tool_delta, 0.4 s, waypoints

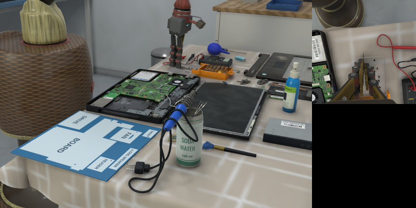R 81 426 1424, -8 100 4, 49 0 87, 1. Base. Camera 457, 0 39 92, 100 -1 0

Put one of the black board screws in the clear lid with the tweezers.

R500501502500500500511 B500500500
